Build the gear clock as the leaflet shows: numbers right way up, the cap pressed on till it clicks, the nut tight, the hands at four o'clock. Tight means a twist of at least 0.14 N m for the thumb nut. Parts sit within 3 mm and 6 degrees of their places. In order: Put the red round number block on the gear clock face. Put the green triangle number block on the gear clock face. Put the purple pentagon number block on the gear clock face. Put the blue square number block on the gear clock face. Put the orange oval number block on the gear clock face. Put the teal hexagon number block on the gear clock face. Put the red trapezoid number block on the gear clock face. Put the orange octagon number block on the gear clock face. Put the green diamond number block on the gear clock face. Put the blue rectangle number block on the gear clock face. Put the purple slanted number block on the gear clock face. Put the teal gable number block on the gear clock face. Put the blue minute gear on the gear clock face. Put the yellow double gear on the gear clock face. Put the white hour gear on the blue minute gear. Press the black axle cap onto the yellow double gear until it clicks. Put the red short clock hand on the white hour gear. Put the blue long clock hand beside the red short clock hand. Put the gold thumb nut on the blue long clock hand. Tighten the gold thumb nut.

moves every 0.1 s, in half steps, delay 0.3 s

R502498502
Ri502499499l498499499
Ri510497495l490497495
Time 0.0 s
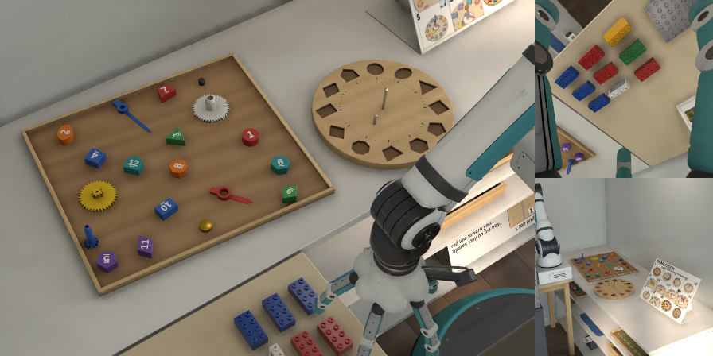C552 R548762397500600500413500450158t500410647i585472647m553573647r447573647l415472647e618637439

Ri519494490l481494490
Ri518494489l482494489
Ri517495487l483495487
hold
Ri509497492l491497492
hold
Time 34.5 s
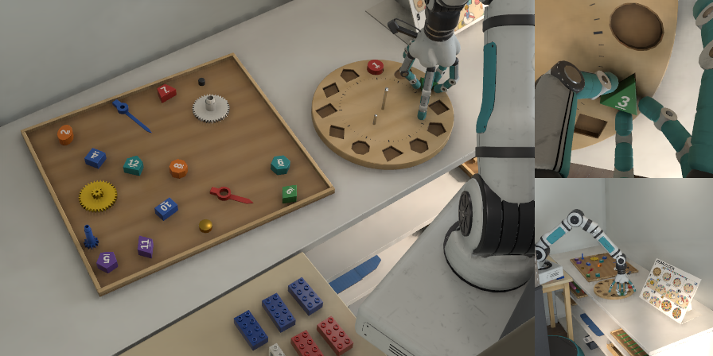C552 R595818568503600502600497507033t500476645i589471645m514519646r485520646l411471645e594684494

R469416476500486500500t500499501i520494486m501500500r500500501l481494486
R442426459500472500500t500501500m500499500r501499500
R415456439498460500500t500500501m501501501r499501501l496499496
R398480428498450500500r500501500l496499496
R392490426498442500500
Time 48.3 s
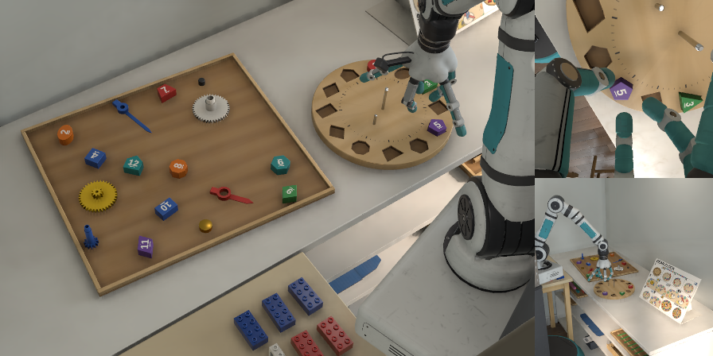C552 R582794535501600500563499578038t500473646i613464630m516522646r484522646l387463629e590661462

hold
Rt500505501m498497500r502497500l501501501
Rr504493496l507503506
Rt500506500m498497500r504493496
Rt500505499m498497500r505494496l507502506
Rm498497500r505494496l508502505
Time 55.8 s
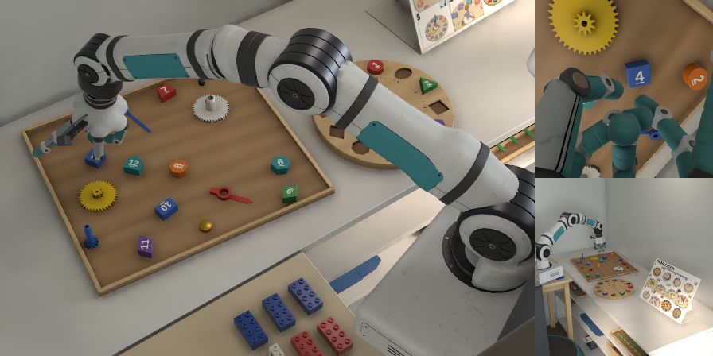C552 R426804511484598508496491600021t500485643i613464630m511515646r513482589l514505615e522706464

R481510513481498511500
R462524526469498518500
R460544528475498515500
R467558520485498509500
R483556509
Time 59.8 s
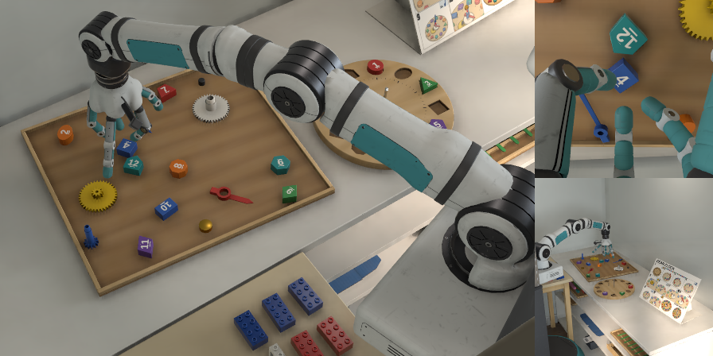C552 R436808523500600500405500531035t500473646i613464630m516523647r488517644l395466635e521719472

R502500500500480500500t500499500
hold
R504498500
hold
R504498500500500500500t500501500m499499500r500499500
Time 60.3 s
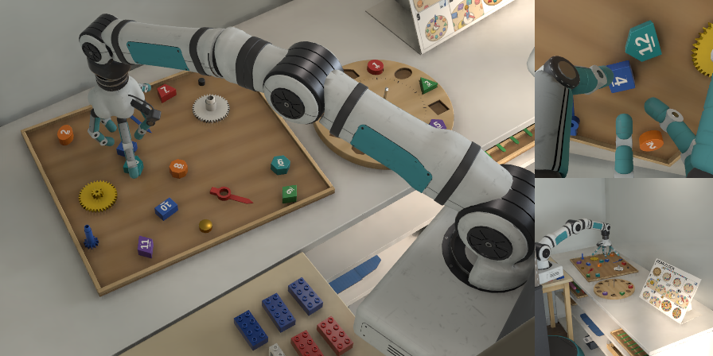C552 R436809523500600500400500502043t500471646i613464630m518524646r483524646l387463629e521720472

R504506500500498500500t500502499m498498499r501498499
R504516502500496500500t500506498i498500502m496495498r503495498l502501502
R504526504500494500500t500499500i500500499m499500500r500500501l500500499
R504530504500494500500t500503499i499500500m498498499r502498499l501500501
R502530502500496500500t500498501i502499498m501502501r499501501l499499499
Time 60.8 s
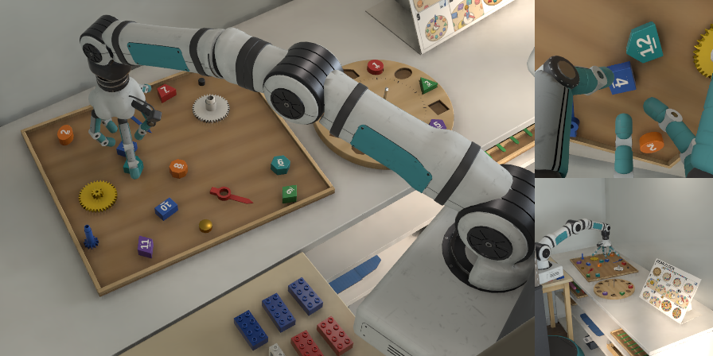C552 R436811523500600500400500500036t500474645i612464630m515521645r485521645l388464630e521721472

R502526500500496502500t500501500i501500500m500499500r501499499
R504518498t500504499i497501503m498497499r502496499l503501502
R504508500t500499501i499500500m501501501r499501501l500500499
R502502500500500500500i501500499l499500499
hold
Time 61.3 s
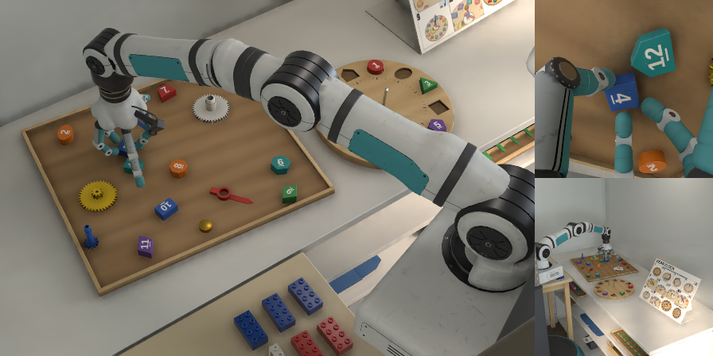C552 R436819523500600500400500496033t500476645i610464632m514520645r486520645l390464631e520725473

hold
Ri504499496
Rt500501500i502499498m499499500r501499500
R504498500t500505500i502499498m497496500r503496500
hold
Rt500505500m497496500r503496500
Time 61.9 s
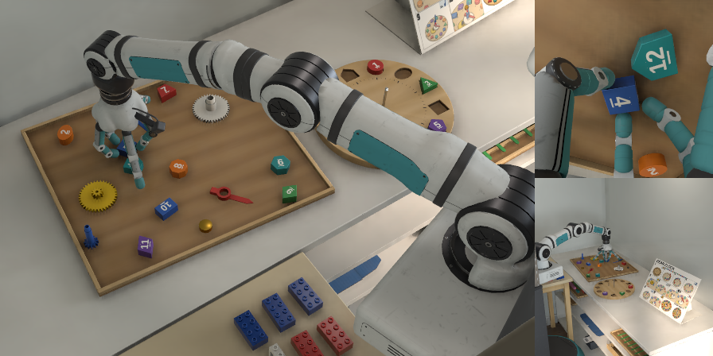C552 R436819524500600500400500496039t500473646i611464631m516522647r484522647l387463629e520726473

R504498498t500501500r501499500
Rt500504498i501500499m497496498r503496498l501500501
Rt500509495i498501502m495493495r505493495l506502505
Rt500513493i495502505m494491494r507490494
R504492500i493502506r507490494l506502505
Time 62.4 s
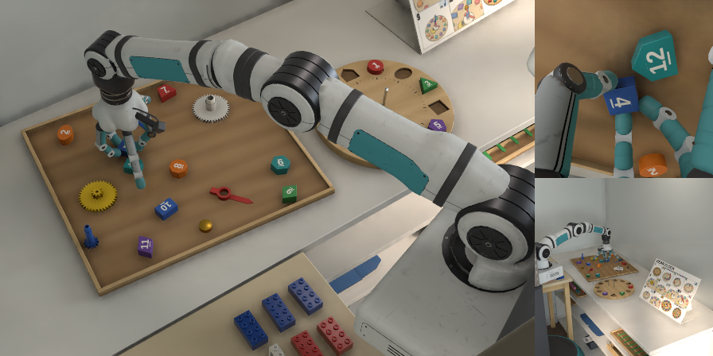C552 R436819523500600500400500496031t500477647i611464631m513518647r486519647l388463629e520726473

R504466500i493502506m494495497r508490494l506502505
R508436500i494502505r508489494l506502505
R524408503500506500500m493496497l506502504
R544400509500514500500i497501502l506502504
R571424514500522500500r509489493l506502504
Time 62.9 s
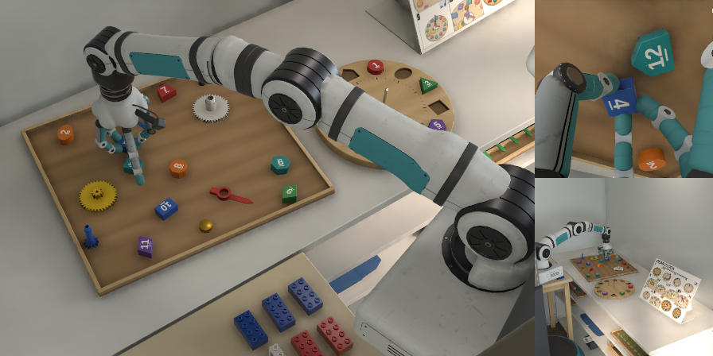C552 R437812524500600500400500496027t500479645i603467638m513515645r486519646l397466637e521721472

R597460516500530500500t500512494m493495496r509488493l507502504
R613484519500536500500
R625492521498542498500
R629496524498546498500m492496496l504501502
R629498524500550500500
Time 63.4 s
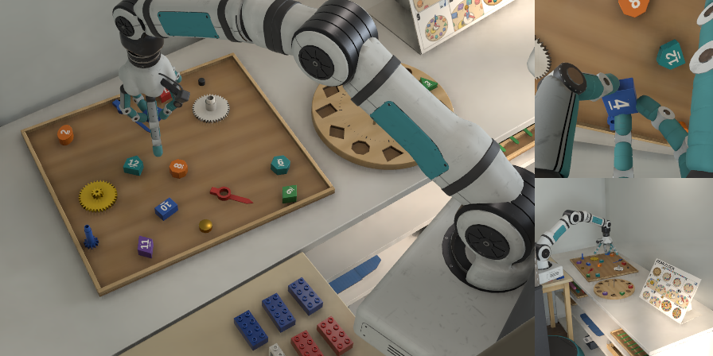C552 R458797527499600501402499520027t500479645i597469642m512516645r486519647l406469643e534694471

R631498522500552500500
R631498522500552498500r511488492l502501501
R629498524500554498500
R629498524498556498500
R629498522498556500500
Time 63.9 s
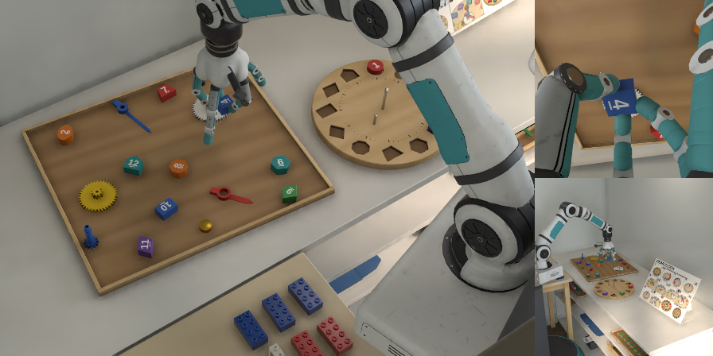C552 R493796534499600500422499563027t500479645i597469642m511516645r485518647l410470645e553678472

R629498522500556500500
R629498522500556498500
R629498522500556498500t499511495m492497497
R629498524500556498500
R629498524500554498500
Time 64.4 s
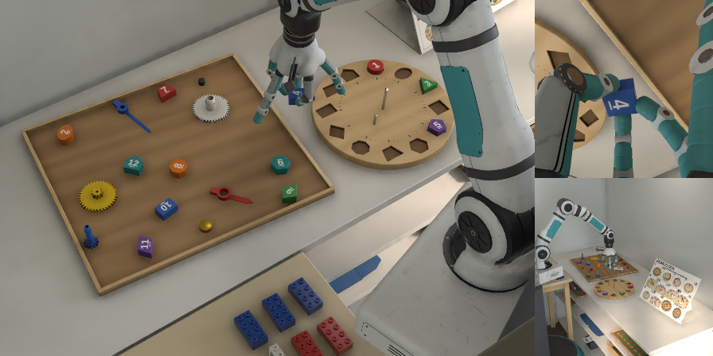C552 R528796540499600500466500594027t500479645i597469642m511516645r485519647l411471645e569670471

R629498522500552498500
R629500520500550498500
R629498522500548498500
R627498521500546498500
R623504521500540498500t499510494r512487491
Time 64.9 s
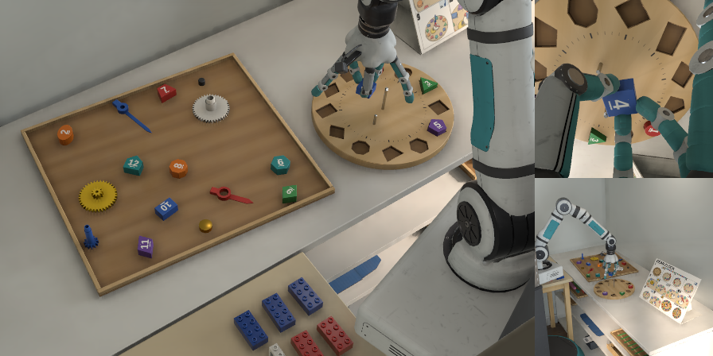C552 R564796547499600500517500599027t500480646i597469642m511517645r485519647l411471645e583667472

R617514521500536498500
R591540515502528500500
R562568510502518500500
R532574504500508498500
R512562501
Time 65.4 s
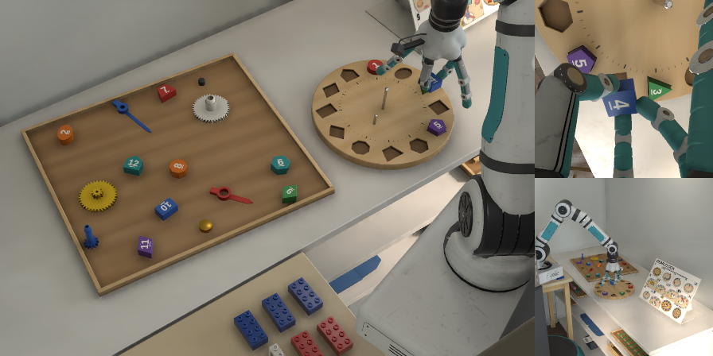C552 R597803553499600500553501585027t500480645i597469642m511517645r485519647l411471645e595669477

R502534498
R498510498t499508496i502499498m493498498
Rt499506497m494500498r512488491
Rt499506498m495500499r512489492
Rt499506498
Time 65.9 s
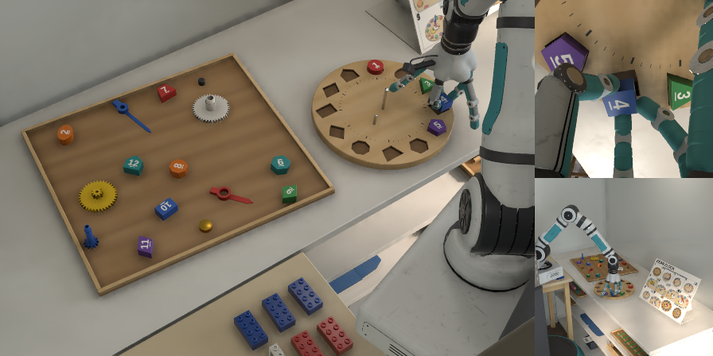C552 R600814553500600500555500584027t500479645i596469643m511517646r485519647l411471645e597676486

Rt499507497r510489493
Rt499509496m497498499r506489494
R498498498
hold
Rm497497498r504489495
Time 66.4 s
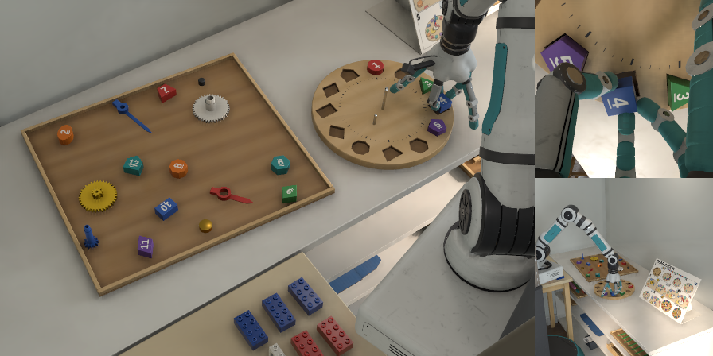C552 R600814553500600500555500584028t500477647i594469644m511518646r490518645l411471645e597676485

hold
hold
Rt499510495m498497498
R500500502
R500504502502500502500t499510495m499497499r503489495
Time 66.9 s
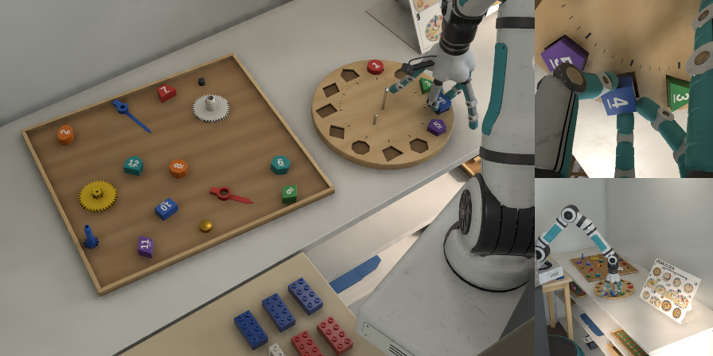C552 R600814553500600500555500584028t500477647i594469644m511518646r489518646l411471645e597676485

R500508500
R500510498
R500510498
R500510498
R500508498t499511495r503488495
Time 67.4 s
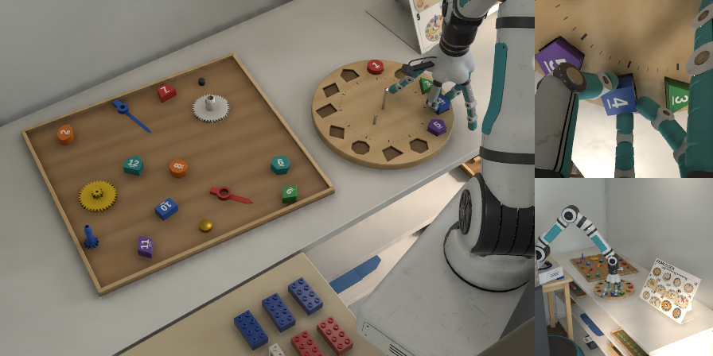C552 R599816554499600501555500584027t500477646i594469644m512517646r488518646l411471645e597677487

Rt499510495m500499499
Rt499511495m499498499
Rt499512494m498497499r503487494
Rt499513493m497496498r504485493
Rt500507497i503499498m499498499r502492497
Rt500499500i501500500m500501500r501500500
Rm501501500r500501500
Rt500499500m501501500
Rt500499500m501502500r499500500
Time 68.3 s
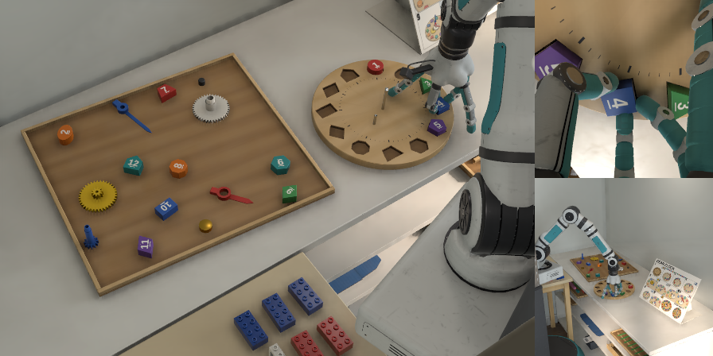C552 R599818554499600501555500584028t500477646i594470644m512516646r488519646l411471645e597677487

Rm501502500r499501500l498500499
Rt500496500i503499498m503504500r497503500l496499498
Rt500496500r496503500
Rt500496500
Rt500497500r497502500
R500486498
R500466498t500499501i510496492m501502501r498501501l480493486
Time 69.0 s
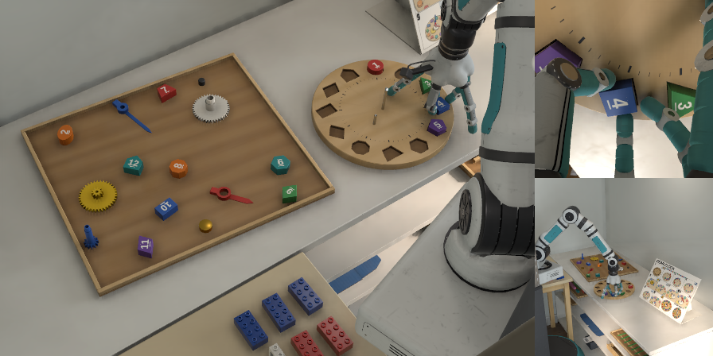C552 R599818554499600501555500584038t500472646i598469642m516521646r484522646l407470644e597677488

R492444498t500501500i515495488m499500500r500499500
R474426492t500506498i509497493m497496498r503496499l489496492
R458422492498500498500t500500501i507498493m500501500r500501500l495498495
R447434489t500503499i502499498m499499499r502499499l499500499
R446450491t500498501i503499497m502503501r500501501l497499497
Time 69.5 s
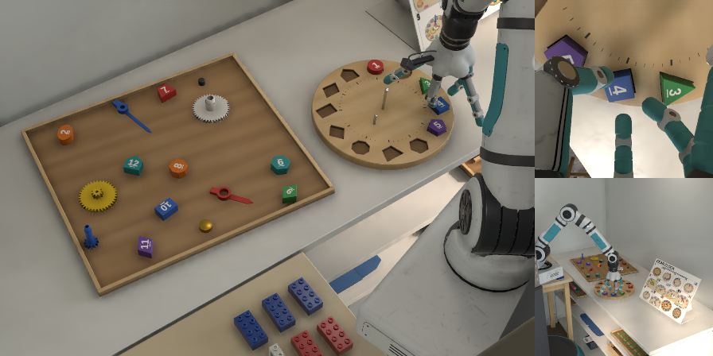C552 R596804553499600501555500584035t500474645i609464632m514520645r484521646l390464632e596672481

R458464492
R474478494
R488490495
R498496498
hold
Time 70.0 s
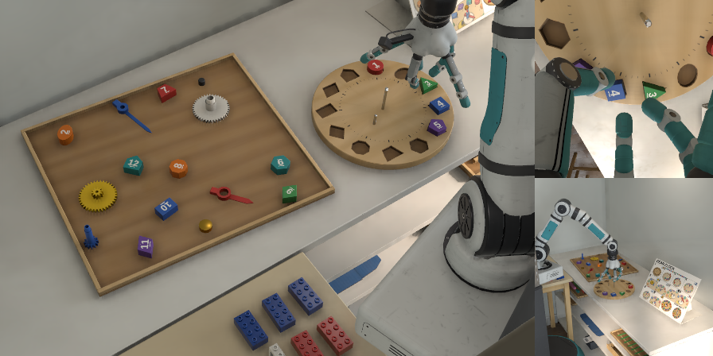C552 R585794551500600500555500584039t500472646i612463629m516522646r484522647l387463629e591667473

hold
hold
hold
R502500498
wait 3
Rt500505501m498497500r502497500l501501501
Rr505493496l507503506
Rt500506501r505493497
Rt500506499m498497500r505493496l507502506
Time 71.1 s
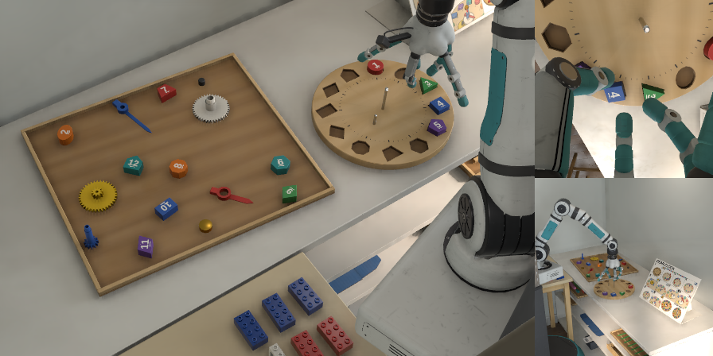C552 R585794551500600500555500584038t500473647i612463629m516522646r484522647l387463629e591667473

Rm498497500r504494496l508502505
Rm498497500r504494496l508502505
Rm498497500r504494496l508502505
Rm498497500r504494495l508503505
Rr504494495l508503504
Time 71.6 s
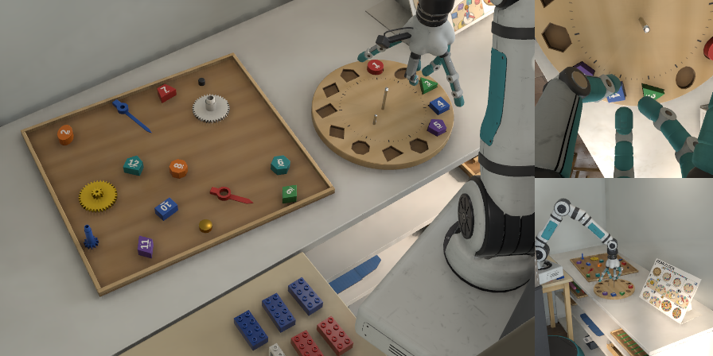C552 R585794551500600500555500584020t500482647i612463629m513518646r492512641l399467638e591667473

Rr504494495l508503504
Rr504495495l508503504
Rr504495495l508503504
Rr504495494l508503503
R488498497r504495494l509503503
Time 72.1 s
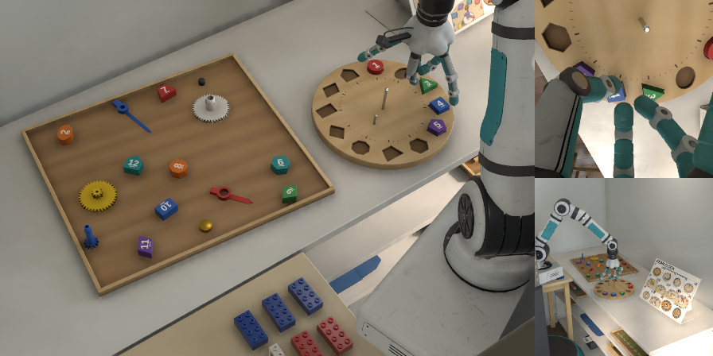C552 R585794551500600500555500584010t500482646i612463629m511515646r498502633l412472645e591667473

R474500494502498502500r503495494l509502503
R460500492r503495494l509502503
R451498489502500502500r503496494l509503502
R439498488502498504500r503496494l509503502
R433500488502498504500r503496494l509503502
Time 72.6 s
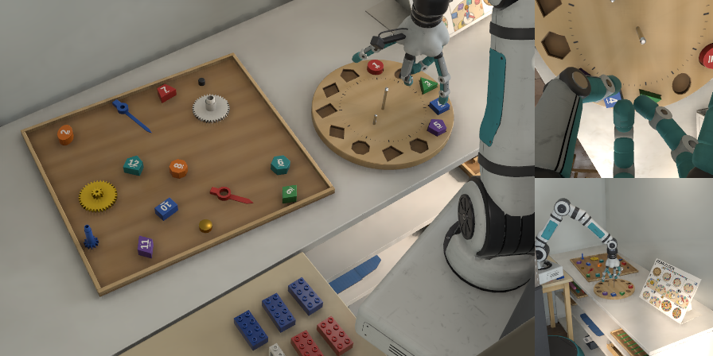C552 R578794550499600501554500584012t500482646i612463629m511515646r503495624l425475650e589666472

R431500488504498504500t500501500r503496494l509503501
R429500486504498506500t500502498r503496493l509503501
R431500486502498506500t500503498r503497493l509503501
R431500488502498506500r503497493l509503501
R431500488504498506500t500502498r502497493l509503500
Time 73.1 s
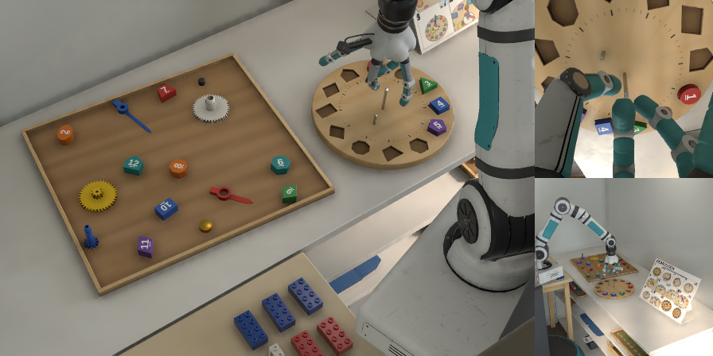C552 R559795547495600503552500585016t500484645i612463629m511515646r508489614l439480652e583666470

R431500486504498506500r502497493l509503500
R431500486504498506500r502497493l509503500
R431500486504498508500t500501499r502497493l509503499
R431500486504498508500r502498493l509503499
R431500488504498506500t500501499r501498494l509503499
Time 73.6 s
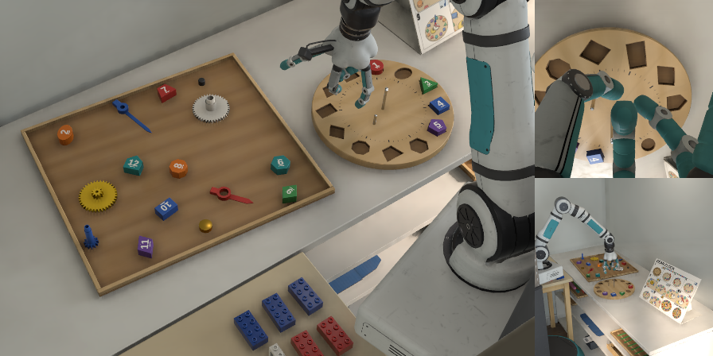C552 R539795544490599506551500586018t500486643i612463629m511515646r511485604l452484652e577667469

R431500488504496506500r500499495l508503499
R431498488504496508500t500501499r500500496l508503498
R431498488504498508500r500500497l508503498
R431500486504498506500t500501499r500500497l508503498
R431500486504498506500l508503498
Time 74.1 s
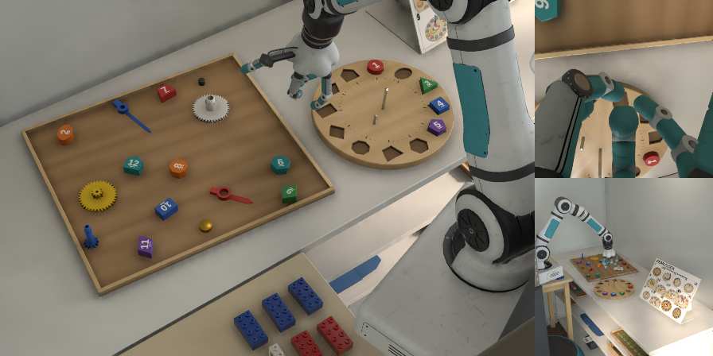C552 R519795541484598509549500587019t500487642i612463629m511515646r512483596l465489650e570668469

R431500488504498508500t500501499l508502497
R433500488504498508500l508502497
R433500488504498506500t500501499l508502497
R431500488504496506500t500500499l508503497
R431500488504496508500l508503496
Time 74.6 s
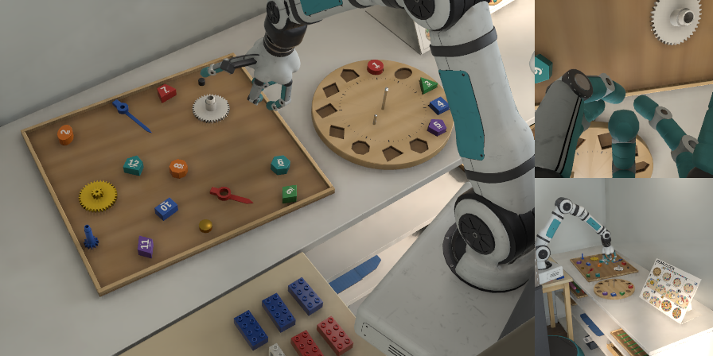C552 R501796537479597511547500588018t500489640i612463629m511515646r512483594l476492647e563670468

R431500488506498508500l507503496
R433500488506498506500l507502496
R431500488504498506500l507502496
R431498488504498508500l507502496
R433500488504498508500l507502495
